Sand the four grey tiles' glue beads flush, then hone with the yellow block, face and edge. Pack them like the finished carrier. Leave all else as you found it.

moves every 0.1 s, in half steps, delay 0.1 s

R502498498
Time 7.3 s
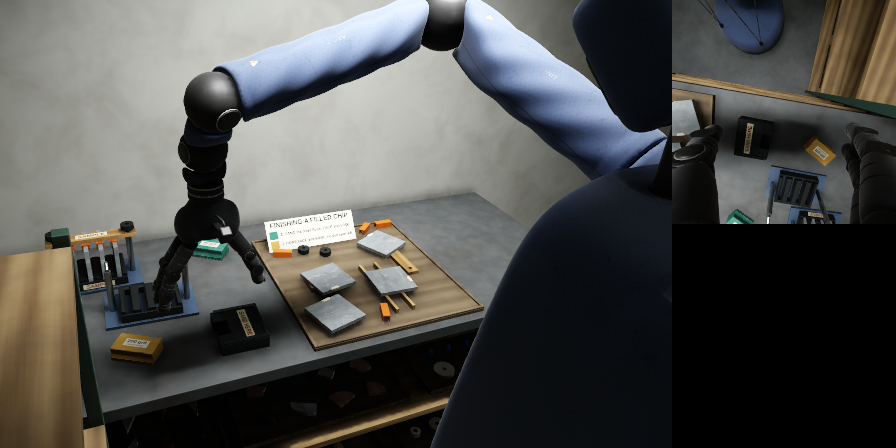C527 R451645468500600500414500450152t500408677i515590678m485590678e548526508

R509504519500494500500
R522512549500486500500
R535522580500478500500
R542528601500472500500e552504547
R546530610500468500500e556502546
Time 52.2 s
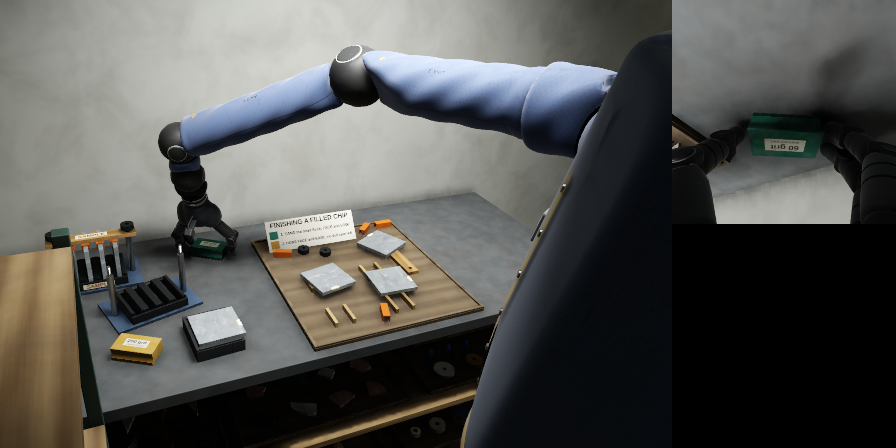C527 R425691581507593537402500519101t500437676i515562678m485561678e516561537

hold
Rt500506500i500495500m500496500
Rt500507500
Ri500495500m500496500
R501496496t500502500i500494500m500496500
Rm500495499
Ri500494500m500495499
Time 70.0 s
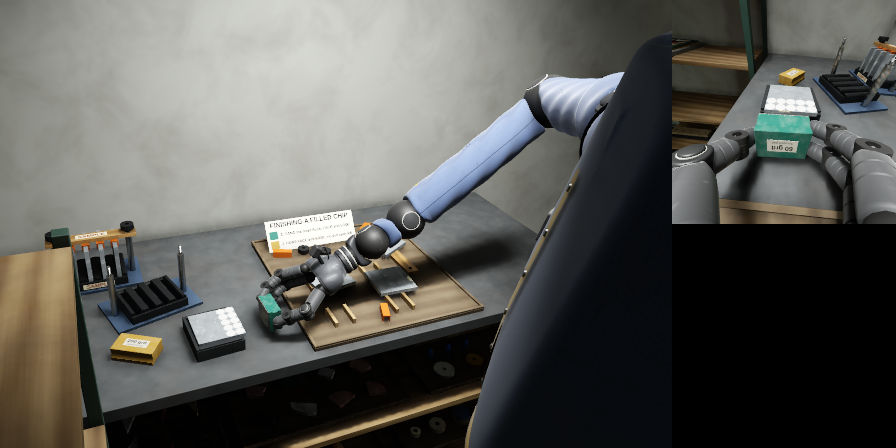C527 R474685505421547461456500590060t500456676i515539678m485539678e622578570

R462504478e454510501
R471504480e464506502
R477500485
R484498488
R491496495
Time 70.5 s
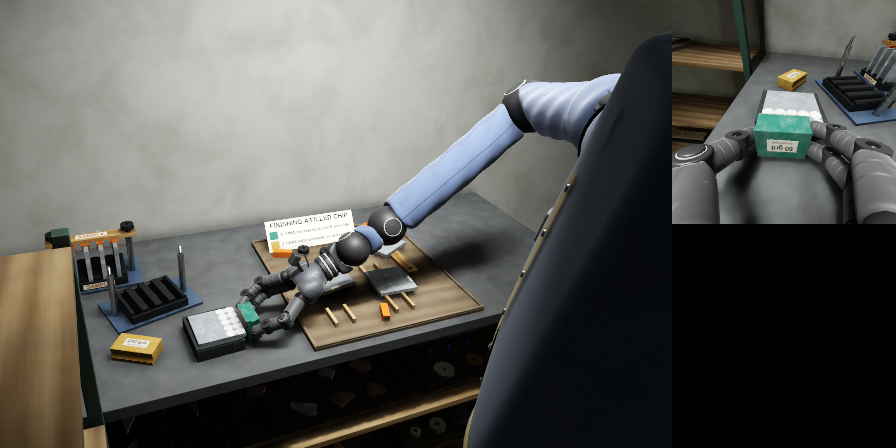C527 R465687500421547462456499590060t500456676i515539678m485539678e613581570

hold
R497496496
hold
R499496492
R506496477
R510496470
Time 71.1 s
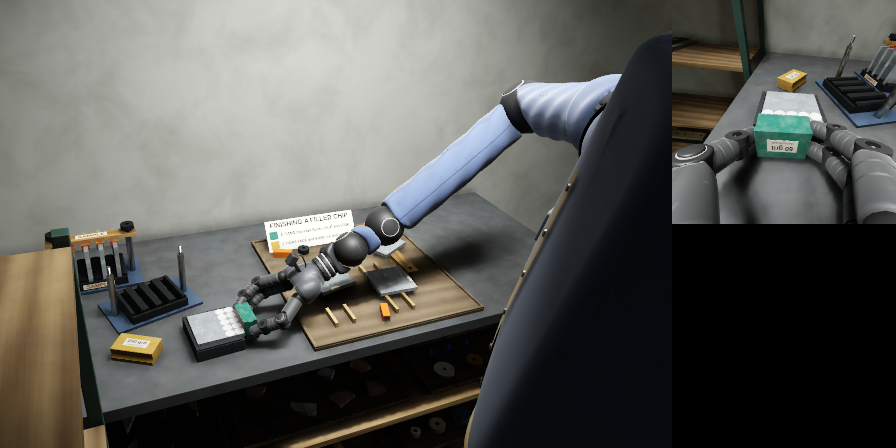C527 R465687499421547462457499590060t500457676i515539678m485539678e614581570

R493496505
R476496538
R491498507
R514498461500500498500e500502500
R504496485e494496501
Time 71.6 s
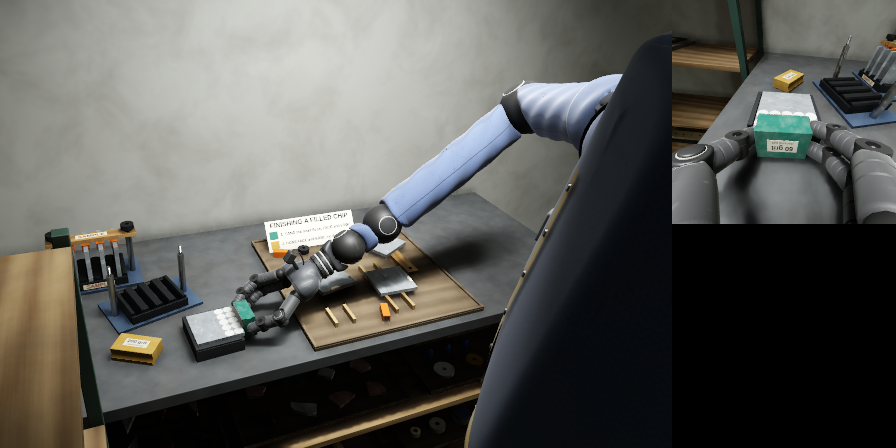C527 R464687500421547462456500590060t500457676i515539678m485539678e613581570

R483496531
R495496507
R516498461
R506498485
R483496531
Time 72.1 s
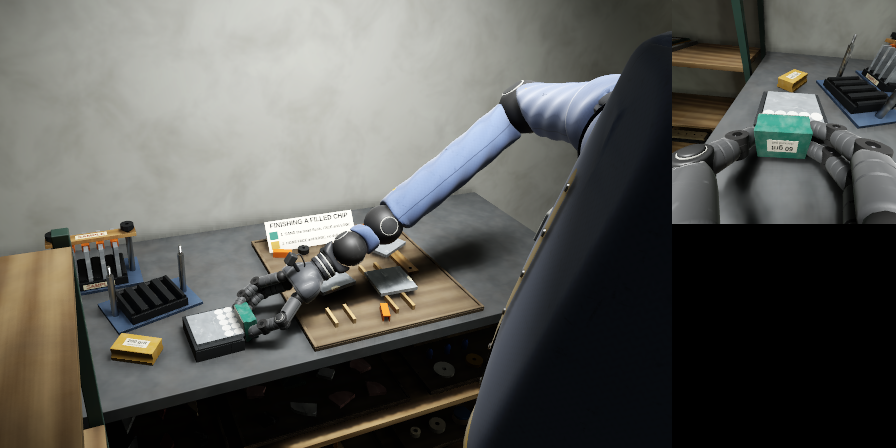C527 R465686499421548462456500590060t500456676i515539678m485539678e613581570

R495498507e494496501
R516498461
R504496487
R485496531t500526494m500480495
R495496507
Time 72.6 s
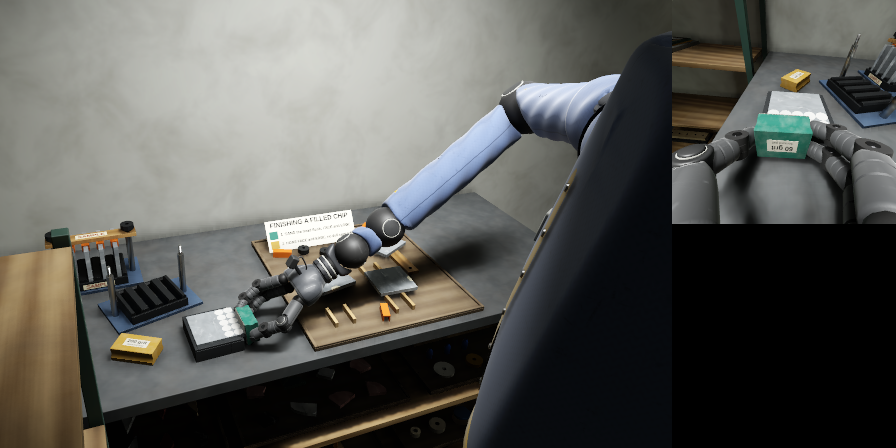C527 R463686502421548462456500590060t500457676i515539678m485539678e613580570

R518498461e502506498
R506498487e500500500
R483496533e492494501
R495496507e498498500
R518498461e504508497
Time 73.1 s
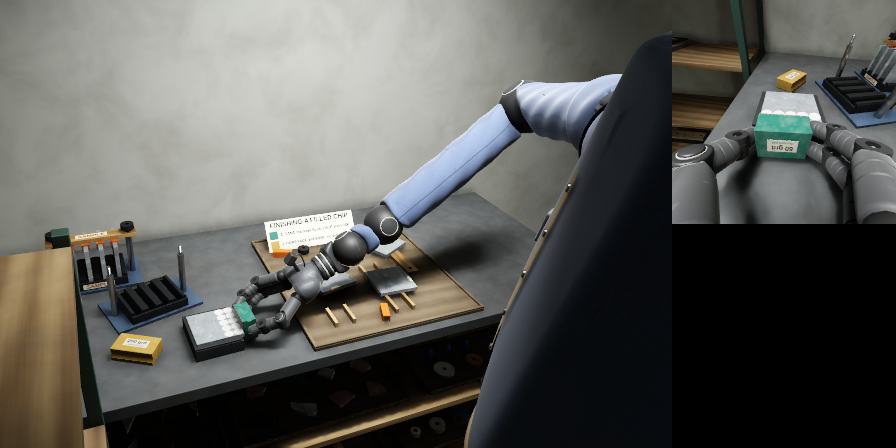C527 R463686502421548462456500590060t500457676i515539678m485539678e613580570

R506498485e504504499
R483496533e496498501
R495498507e498500500
R516500461e506506499
R504498487e502502500
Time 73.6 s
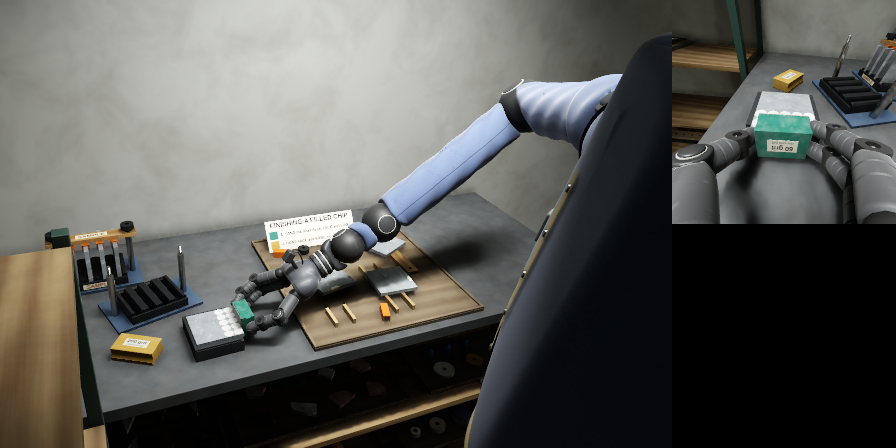C527 R465687498421548462456500590060t500457676i515539678m485539678e613581570

R483494533e494496501
R495496507e500500500
R518498461e504506497
R506498485e500500500
R483496531
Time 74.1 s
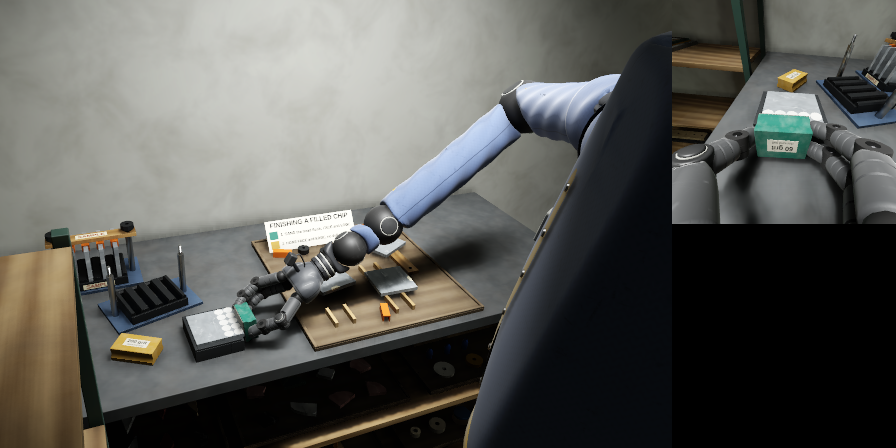C527 R465686498421548462456500590060t500457676i515539678m485539678e613580570

R493496507
R516498463
R504498487
R483496531
R495496507e496496501
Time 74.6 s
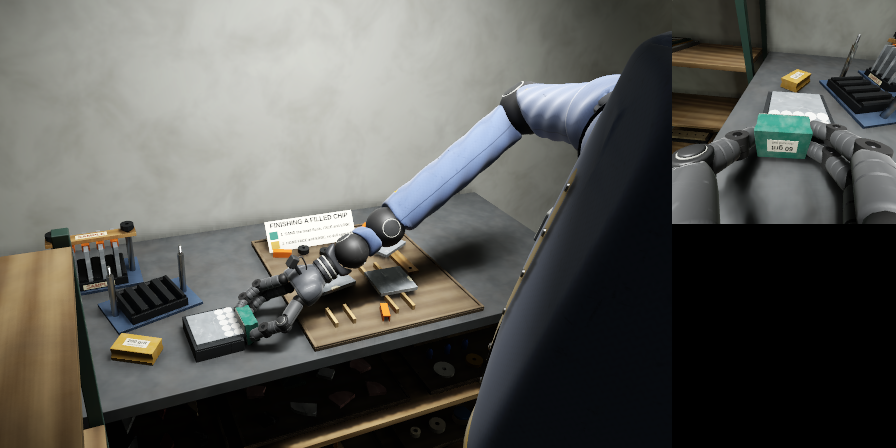C527 R464686500421548462456500590060t500457676i515539678m485539678e613581570

R516498461e502502500
R504498489e500502500
R483498533e494498501
R493496507e500500500
R516498459e504508497
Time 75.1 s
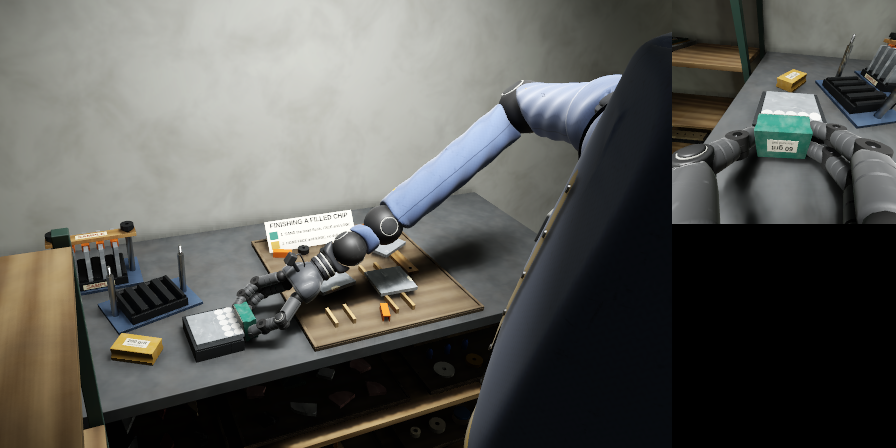C527 R463686501421548462456500590060t500457676i515539678m485539678e613580570

R506498485e502502500
R485496531e494496501
R495498507e498498500
R518500457e502508498
R513498468
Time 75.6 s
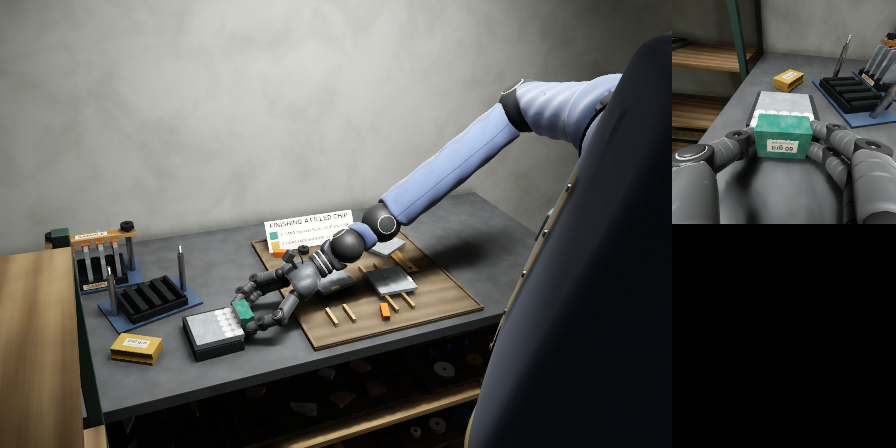C527 R464687500421548462456500590060t500457676i515539678m485539678e613581570

R495496505
R488496516
R495496507
hold
R499498496
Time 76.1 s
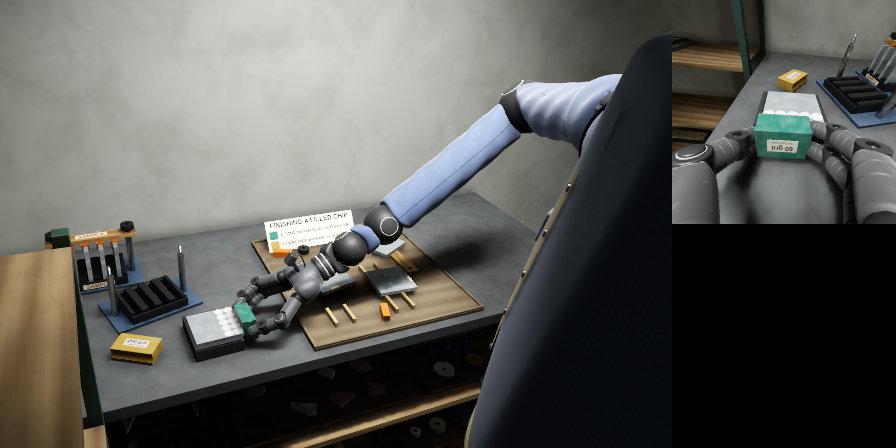C527 R464686500421548462456500590060t500457676i515539678m485539678e613580570

R501498492
R506498477
R510498470
R493498505
R478498538
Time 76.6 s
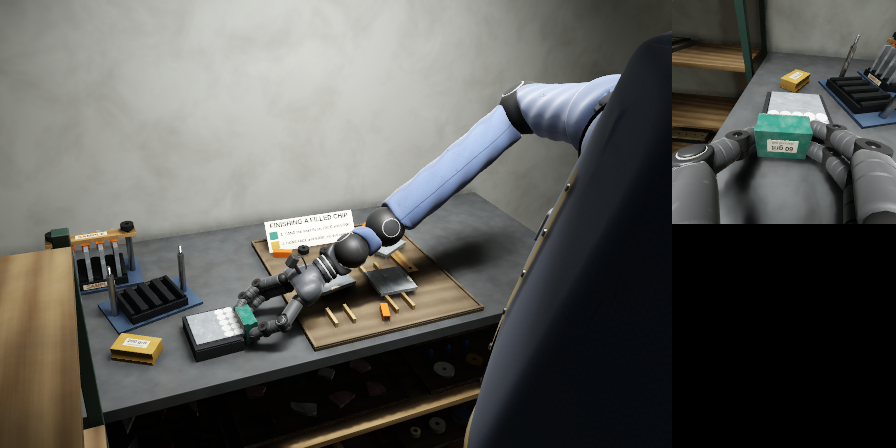C527 R465686497421548462456500590060t500457676i515539678m485539678e613581570

R493496507e494496501
R514496461e502502500
R502496486e498500500
R482498527
R493498505
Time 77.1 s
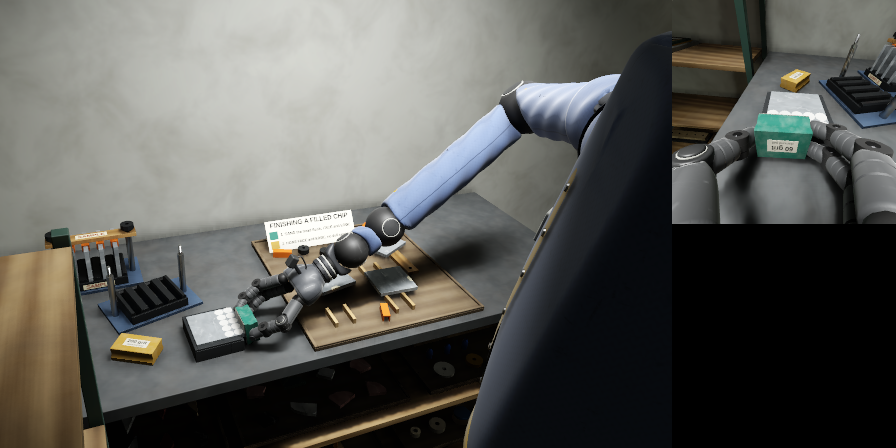C527 R463686501421548462456500590060t500457676i515539678m485539678e612580570

R514498459
R502498486
R482496529
R493496505e494496501
R514498459e500502500
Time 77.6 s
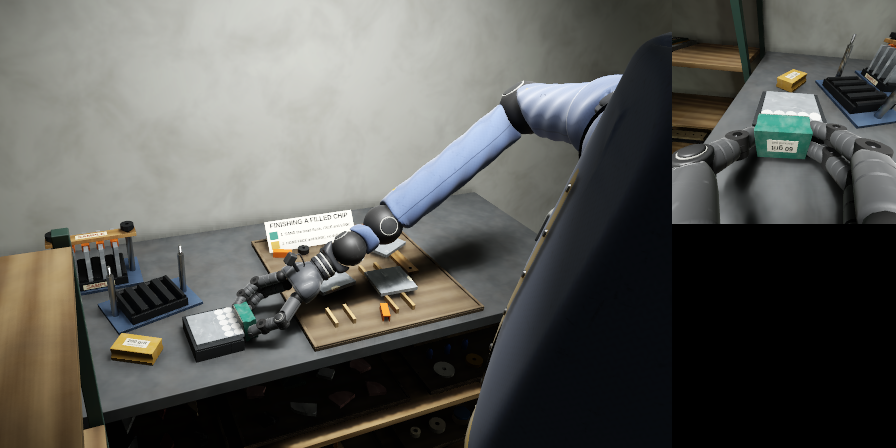C527 R463686502421548462456500590060t500457676i515539678m485539678e613580570

R502498486e498500500
R482496527
R493496505
R514500459
R502498486
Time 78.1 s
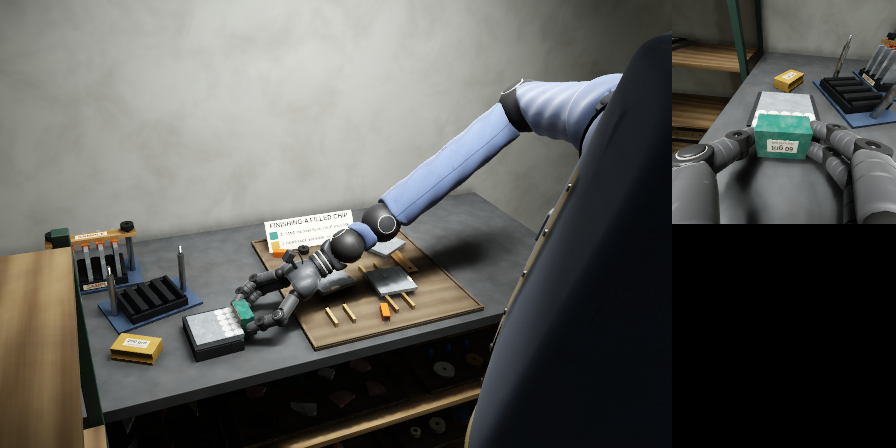C527 R464686500421548462456500590060t500457676i515539678m485539678e613581570

R482496527
R492496503e494498501
R514498459e500502500
R502498486e498500500
R480496529
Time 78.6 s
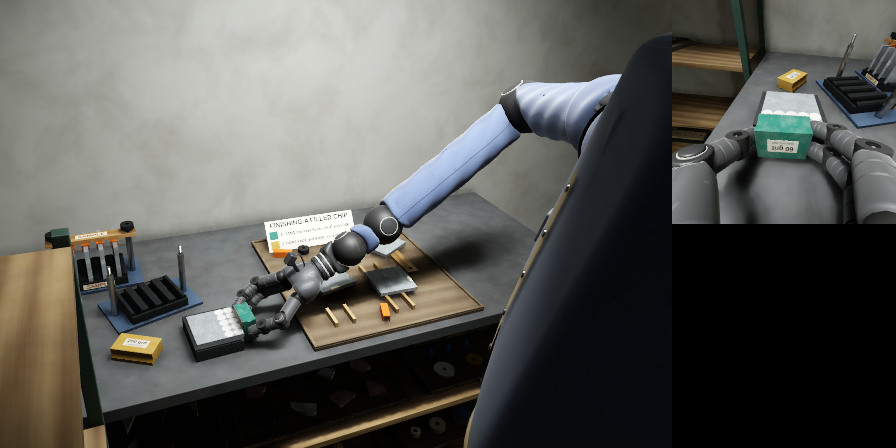C527 R465687498421548462456500590060t500457676i515539678m485539678e613580570

R493496505
R514498459
R502498486
R480496529
R492498503e494498501
